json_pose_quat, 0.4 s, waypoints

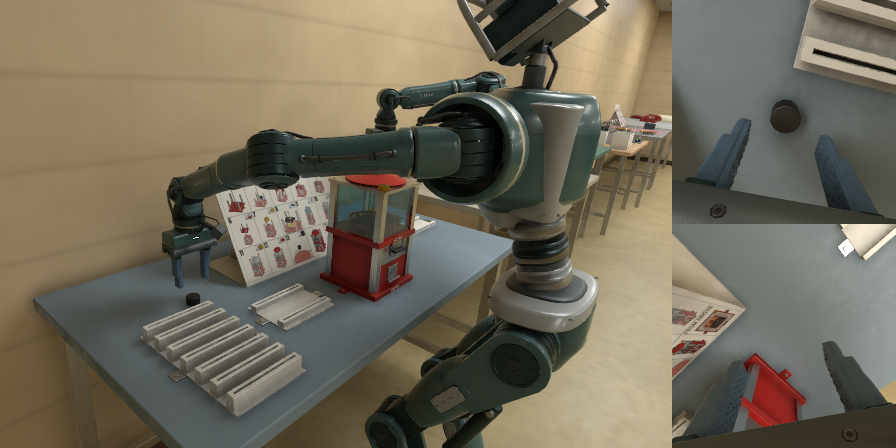R 492 -225 977, -1 1 -100, -50 -87 -1, 66. L 577 398 786, 0 0 -100, 0 100 0, 56. Base. Camera -232 909 1255, 58 -74 -33, -77 -63 6
{"right": {"position": [0.492, -0.225, 0.977], "rotation": [0.006, -0.966, 0.259, 0.004], "gripper": 0.066}, "left": {"position": [0.577, 0.398, 0.786], "rotation": [0.002, -0.002, 1.000, -0.002], "gripper": 0.056}, "base": [0.000, 0.000, 0.000]}

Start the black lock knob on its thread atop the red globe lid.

{"right": {"rotation": [0.007, -0.966, 0.258, 0.004]}, "left": {"position": [0.576, 0.400, 0.733], "rotation": [0.002, -0.047, 0.999, -0.005]}}
